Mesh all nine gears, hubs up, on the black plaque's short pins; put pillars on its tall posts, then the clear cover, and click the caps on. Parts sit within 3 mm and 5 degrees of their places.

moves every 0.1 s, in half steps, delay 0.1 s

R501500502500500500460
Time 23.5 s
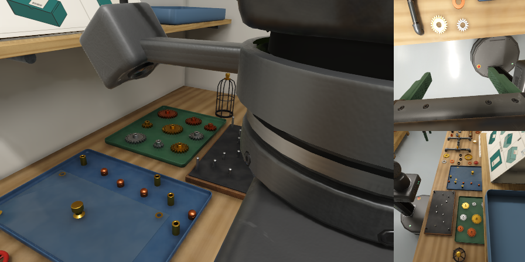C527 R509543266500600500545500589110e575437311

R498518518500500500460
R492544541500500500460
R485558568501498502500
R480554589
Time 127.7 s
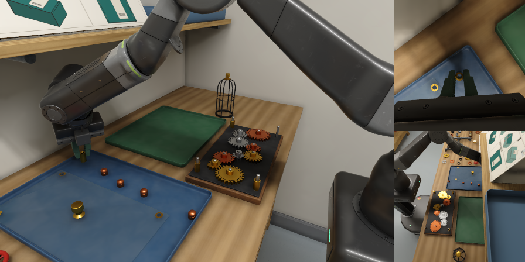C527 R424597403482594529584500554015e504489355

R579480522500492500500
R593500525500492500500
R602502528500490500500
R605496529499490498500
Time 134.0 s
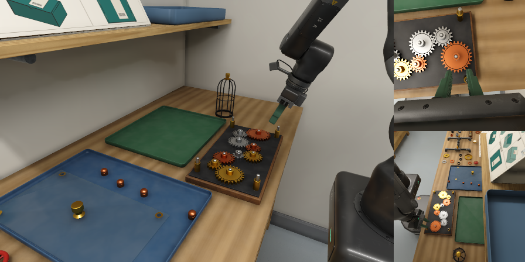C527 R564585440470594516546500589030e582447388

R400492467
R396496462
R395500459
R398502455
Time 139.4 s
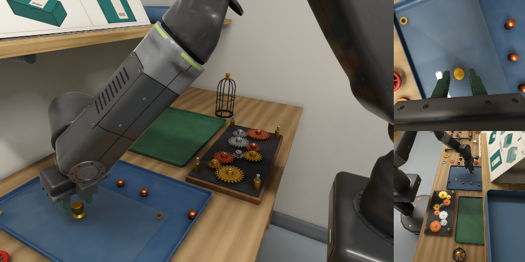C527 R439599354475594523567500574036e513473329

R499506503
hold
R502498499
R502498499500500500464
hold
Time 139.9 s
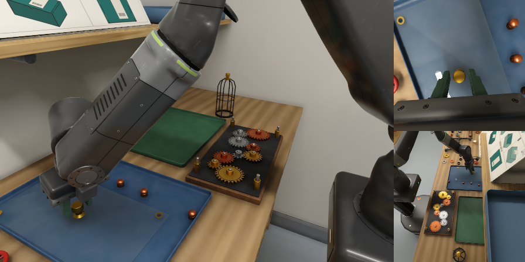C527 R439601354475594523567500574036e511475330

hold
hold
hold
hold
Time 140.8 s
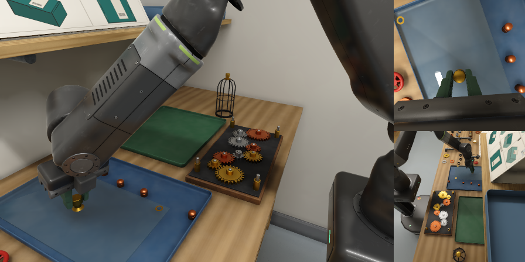C527 R441593355475594524569500572023e516469330

R565456542500528500500
R576462548500532500500
R582468552500534500500
R584472554500536500500
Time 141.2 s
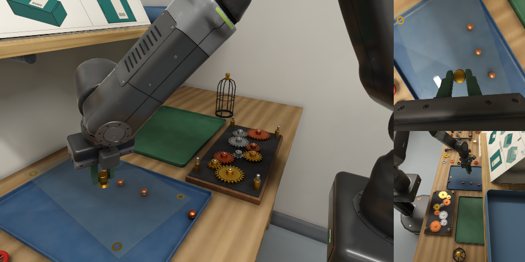C527 R454586364480594528582500557023e522462333

R585476555500538500500
R585480555500536500500
R584484554500536500500
R586486553500536500500
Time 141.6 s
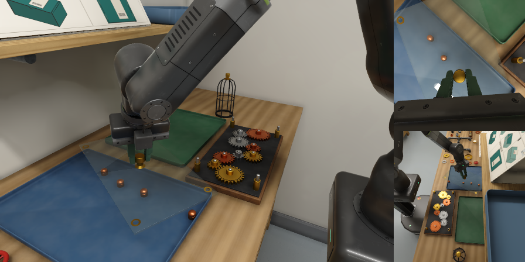C527 R472582376489594532595501532023e531455339

R586490553500536500500
R586492553500538500500
R586494553501538497500
R586494553501536497500
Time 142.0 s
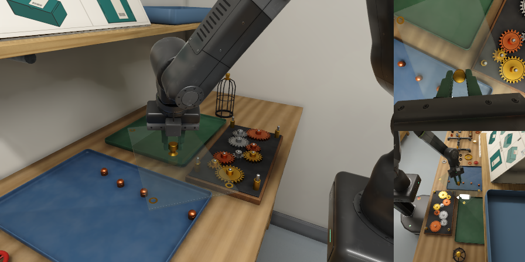C527 R493580389500594534600500499023e539450346

R584496552500536500500
R586496551501536502500
R586496551500536500500
R585496549500536500500
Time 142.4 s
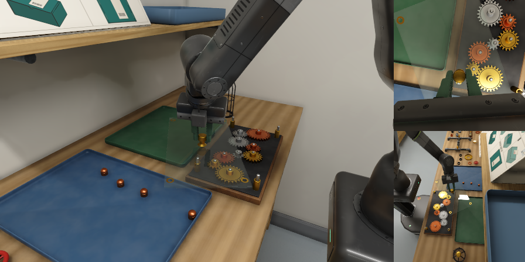C527 R509580399508594533597500475023e544448351

R583498550500536500500
R583500550502536499500
R580502549502536499500
R576504544500534500500
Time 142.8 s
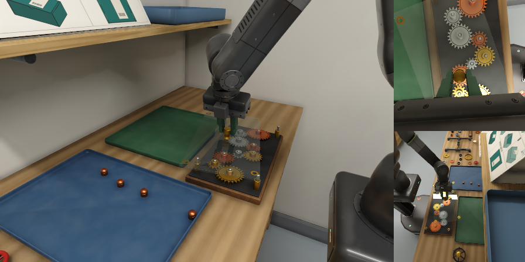C527 R527581410517594530586500449023e549446359

R560504535500526500500
R542504525500518500500
R521502511
hold
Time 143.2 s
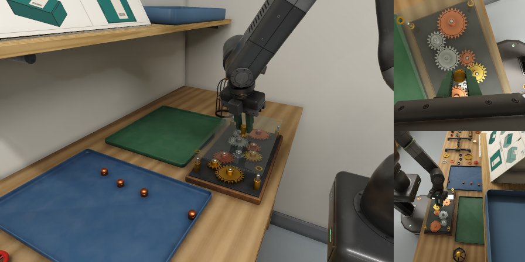C527 R539582417522594526576500435023e552447366

R501496497502500499500
hold
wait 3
R499496498
R499496496
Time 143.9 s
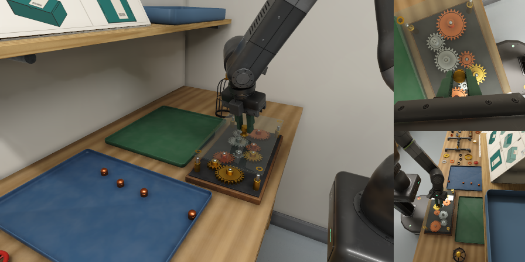C527 R539582417522594526576500435023e552447367

hold
hold
hold
R502504499
R502512499
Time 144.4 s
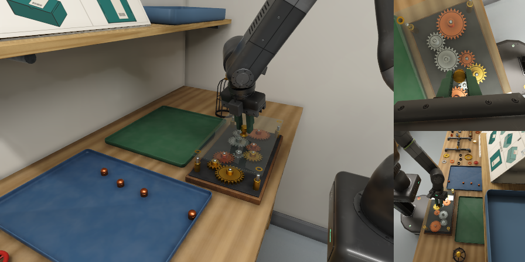C527 R538583417522594526576501435023e552447367

R501516497
R503514497
R503514497
R501512497498500501500
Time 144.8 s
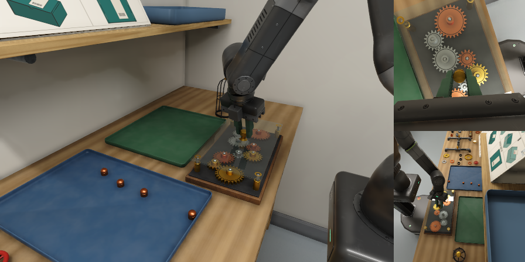C527 R539587417522594526576500435023e549450369

R501510497
R502508499
hold
hold
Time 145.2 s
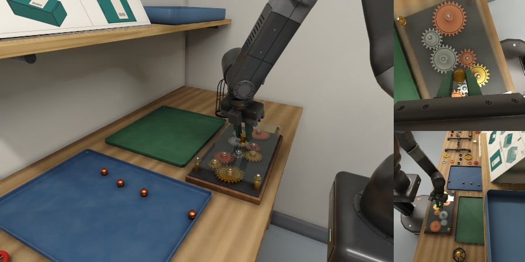C527 R539589417522594525576500435023e548451371

R501500497500500500513
hold
hold
hold
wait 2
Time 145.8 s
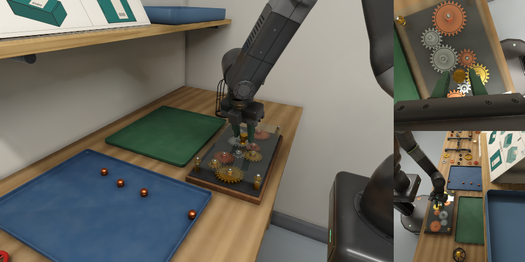C527 R539589417522594525576500435036e547451371

R500496500
R502476499
R500456494
R486456473499498503500
R471470451495494504492
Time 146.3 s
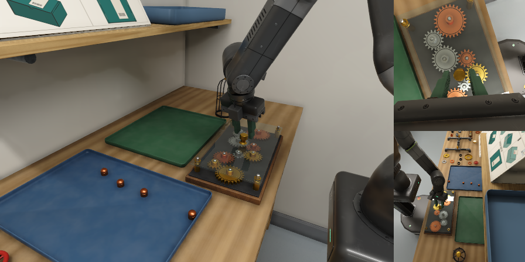C527 R538583416522594525576500435036e552447365

R458486428492492507500
R448496415488490509500
R445506405486490509500
R442512402486490509500
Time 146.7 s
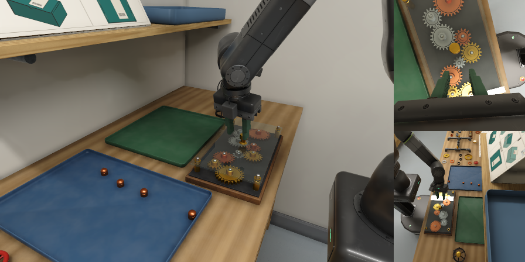C527 R530581403516596521579500439036e552445358

R441516400486490509500
R441518400486490509500
R441520400485490510500
R441524400485488510500
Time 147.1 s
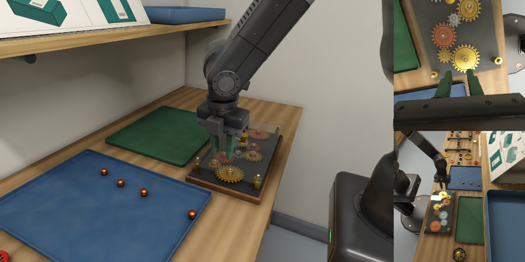C527 R517584381508599513584500445028e548445348

R444530403486490508500
R449534410488490507500
R458536428488492507500
R471532451491494505500
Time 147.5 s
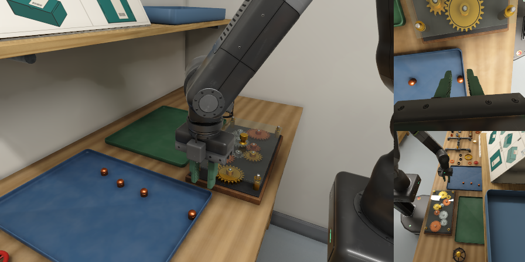C527 R505590361502600504588500452028e540449339

R484518476
R496506491
R502500499498500501500
hold
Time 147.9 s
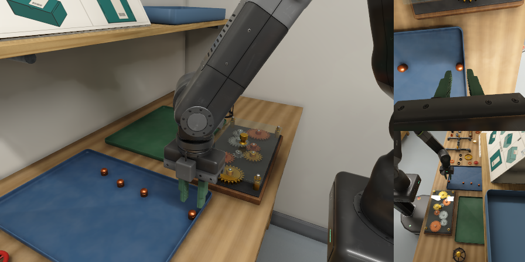C527 R500595354500600501589500454028e535452336

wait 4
R503498501
hold
hold
hold
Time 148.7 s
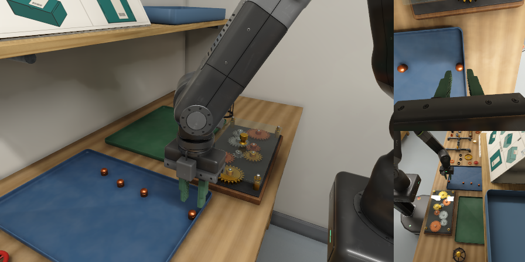C527 R501595354500600500589500454028e535452337

R503518501
R503536501
R501536502
R501526502
R502516499
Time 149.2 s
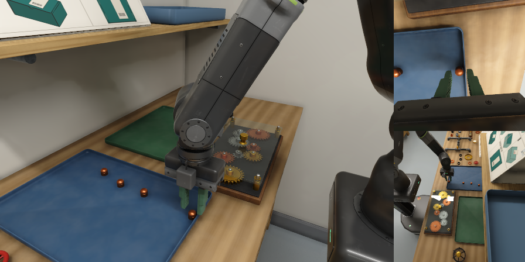C527 R500601354500600500589500454028e529457337

R502508499
hold
hold
R503498501500500500472
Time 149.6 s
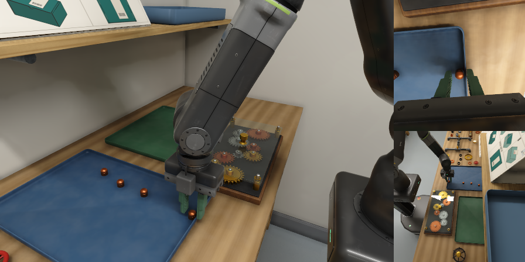C527 R501603354500600500589500454028e528457337

hold
hold
hold
hold
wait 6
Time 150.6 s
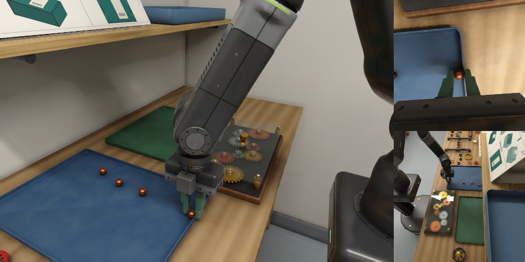C527 R501603354500600500589500454020e528457337

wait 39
R502496499
R502480499
R504464500
R526452512
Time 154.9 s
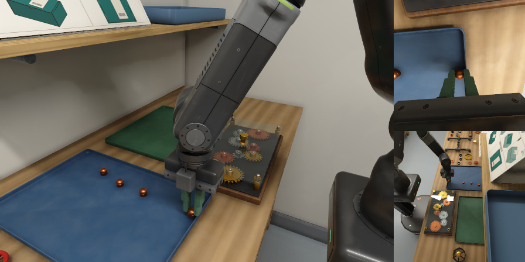C527 R500600354500600500589500454016e529456337

R550446524
R570444533
R581448540
R590456545
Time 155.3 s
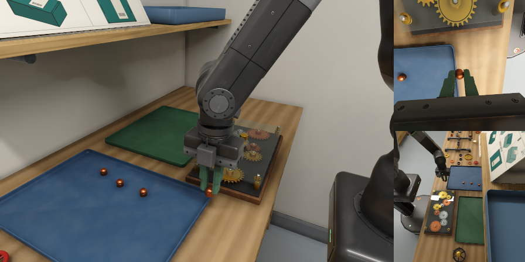C527 R514588361500600500589500454016e547445341

R592466546
R589476543
R581484540
R566490533
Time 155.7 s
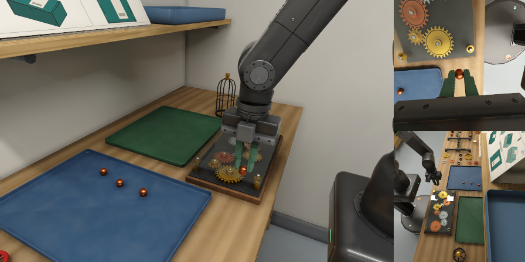C527 R531582369500600500589500454016e559440344

R548494525
R526498512
hold
hold
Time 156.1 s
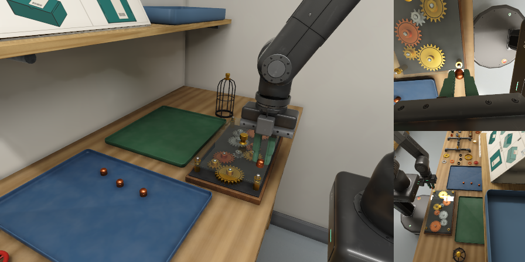C527 R540581374500600500589500454016e565438347

hold
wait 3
R498500501
hold
hold
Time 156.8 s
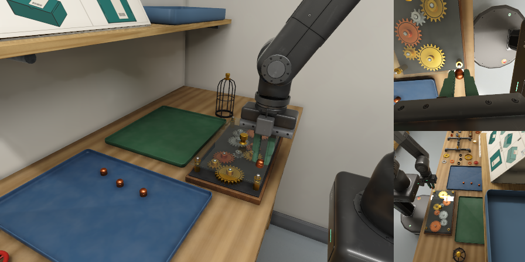C527 R539581374500600500589500454016e565438347

hold
R503500501496500491500
R503500501494500483500
R501500502495500487500
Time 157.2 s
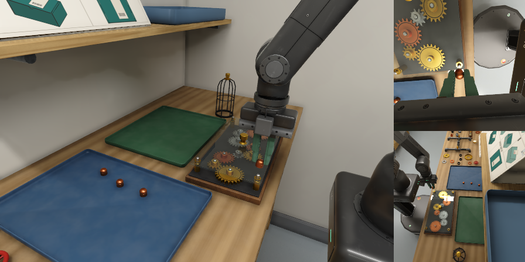C527 R539581374503600499589497454016e564438347

hold
hold
hold
R502518499
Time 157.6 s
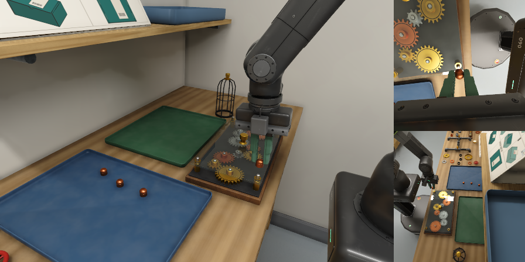C527 R539581374508600497589491455016e562439348

R504536499
R502534499
R500522500
R502516499
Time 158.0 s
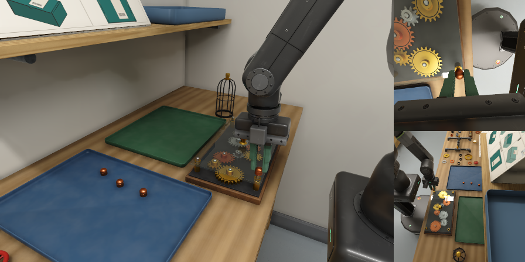C527 R540587374508600497589491455016e555442351

R502512499
R500506500
hold
hold
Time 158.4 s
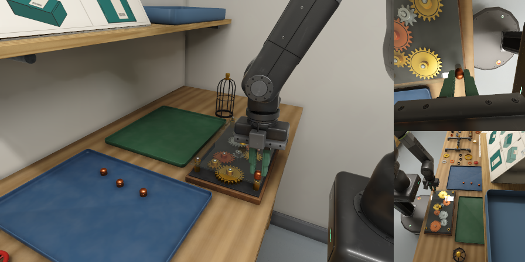C527 R540590374508600497589491455016e552443352

R502508499
R502514499
R504520499
R504524499
R504524499
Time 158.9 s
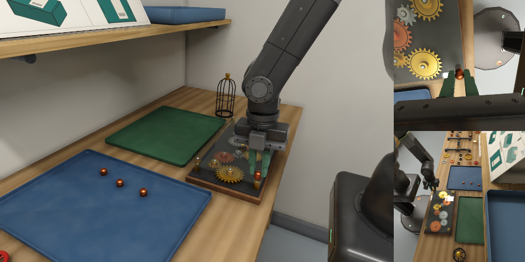C527 R540590374508600497589492455017e551444352

R504526499
hold
hold
R502512499
R502500499
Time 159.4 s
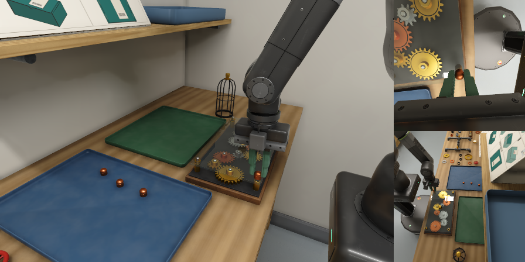C527 R540591374507600497589492455017e551444352

R502498499
R502496499
hold
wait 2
R502498499500500500511
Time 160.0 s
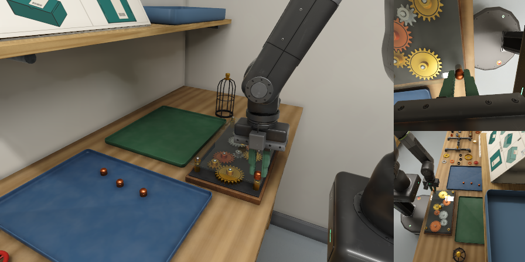C527 R540590374508600497589492455017e551444352

hold
hold
hold
hold
hold
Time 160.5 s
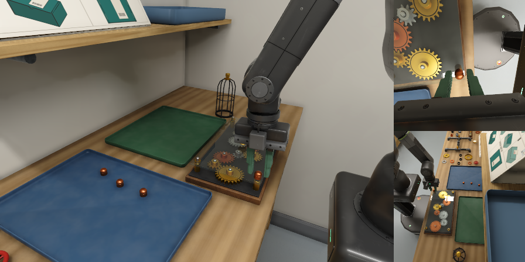C527 R540590374508600497589492455028e551444352

R500490500
R502474499
R489468498
R461474498
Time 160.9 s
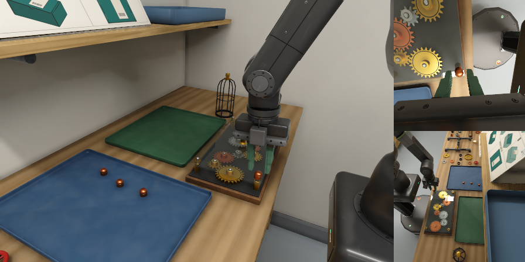C527 R539587374508600497589492455028e555442351

R435486497501500502500
R415496496501500504500
R402502496501500504500
R398506496501500504500
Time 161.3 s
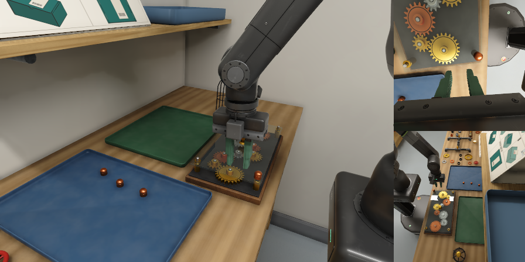C527 R524584373507600498589493454028e553442348

R395512495
R395516495500500504500
R395518495500500506500
R396520497502500506500
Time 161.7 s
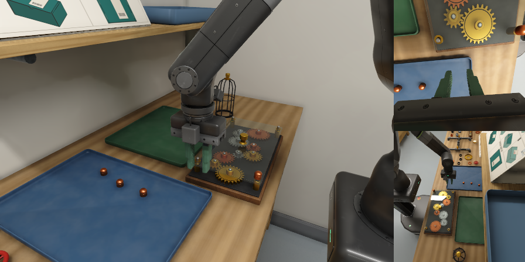C527 R498588372504600498589496454028e538451348

R398524496502500506500
R402524496
R418522497501500504500
R437520498501500504500
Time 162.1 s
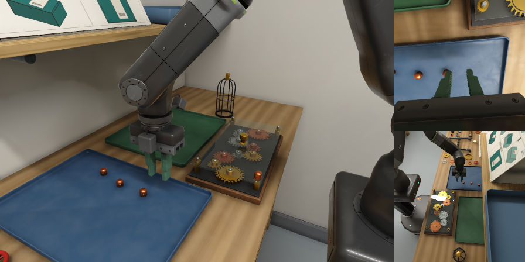C527 R478592372502600500589498454028e528458347

R463512497
R487504499
hold
hold
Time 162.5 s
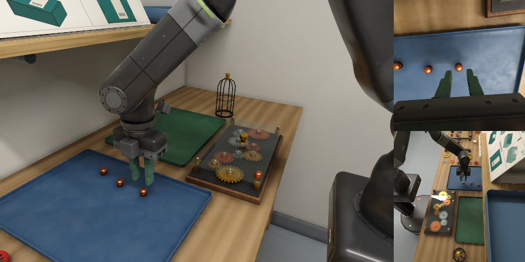C527 R471595371501600500589500454028e523463347

hold
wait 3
R503516501
R500534500
R498536501
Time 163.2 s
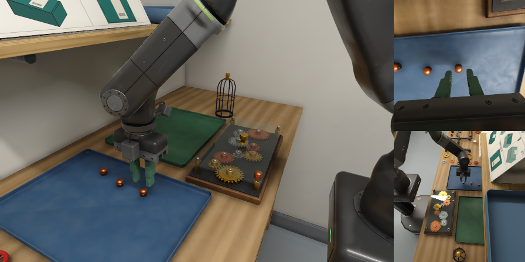C527 R472597371501600500589499454028e522464347

R500524500
R503514501
R502508499
hold
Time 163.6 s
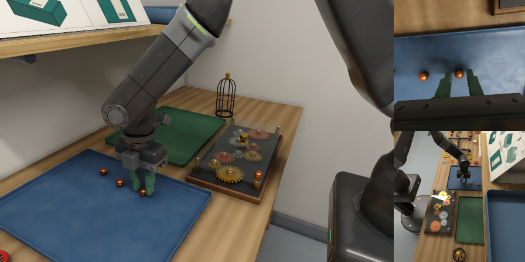C527 R471603371500600500589500454028e518468348

hold
R503498501501500502472
hold
hold
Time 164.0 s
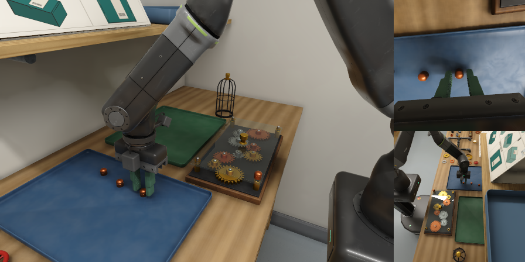C527 R471603371500600500589500454028e518468347

hold
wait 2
R502496499
R502480499
R505462502
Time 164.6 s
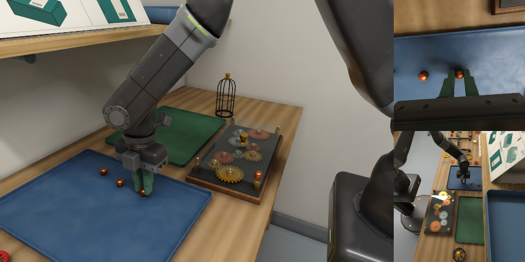C527 R471602371500600500589500454017e518467347

R522450513
R541446523
R558446534
R569448540
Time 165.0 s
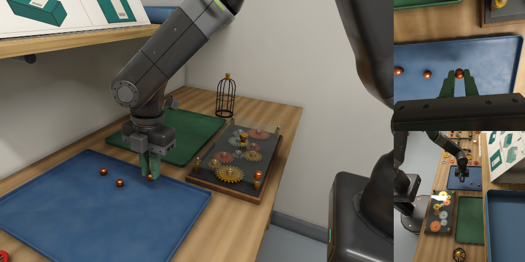C527 R479590376499600500589501454017e529458349

R575456544
R577464546
R576474544
R571482540
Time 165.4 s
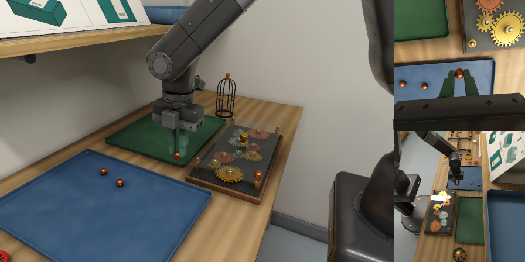C527 R493583385499600500589501454017e538451352

R557490532
R541494523
R521498511
R508498503
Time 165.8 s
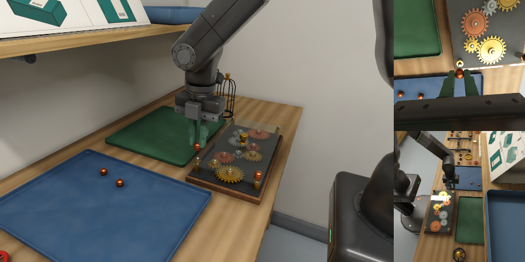C527 R504581391500600500589500454017e546447356

hold
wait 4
R499500498
hold
hold
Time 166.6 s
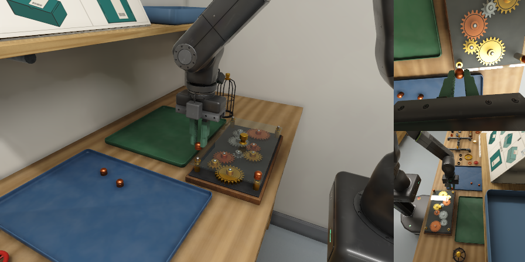C527 R504581391500600500589500454017e546447356

hold
R502520499
R502538499
R502536499
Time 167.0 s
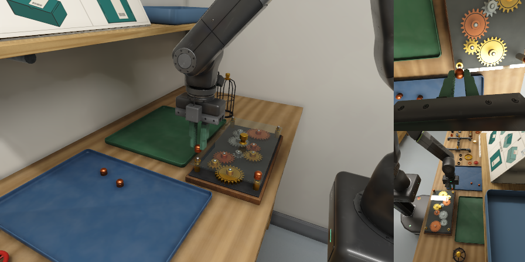C527 R504586391500600500589500454017e543450357

R502524499
R502516499
R502510499
R502504499
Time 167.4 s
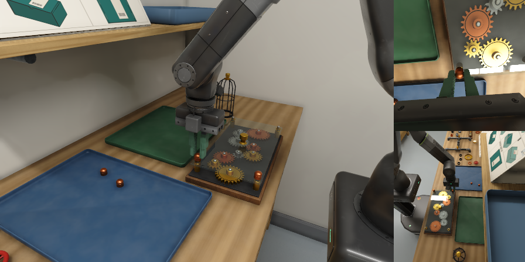C527 R504590391500600500589500454017e540452358

hold
hold
R502508499
R502514499
R502518499
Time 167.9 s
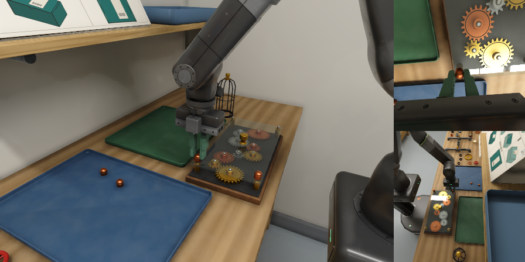C527 R504590391499600500589501454017e539452359

R502522499
R502526499
hold
R500526500
